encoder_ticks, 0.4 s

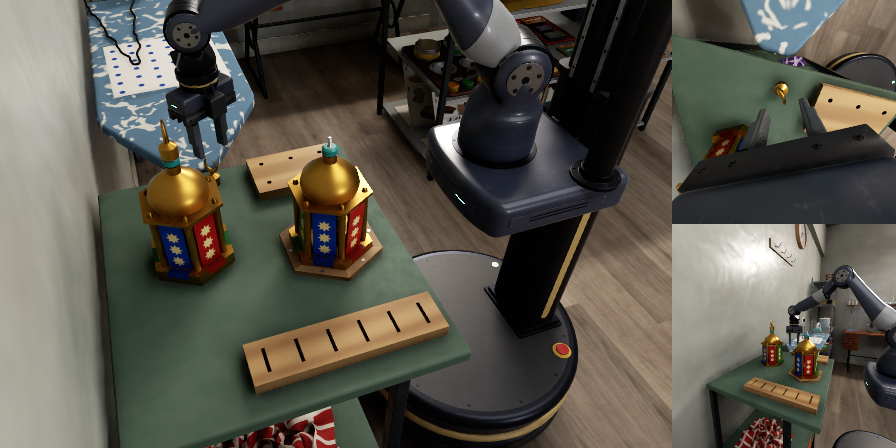R joints 12 48 66 0 67 -133, 595 -114 93, -1 0 -100, -86 -51 0, 44. Torso joints 480. Base. Camera 671 752 683, -25 -68 -68, -94 34 0
2186,2597,2793,2050,2805,540,44,480,0,0,2048

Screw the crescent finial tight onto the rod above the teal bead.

2190,2624,2781,2049,2786,532,44,480,0,0,2048
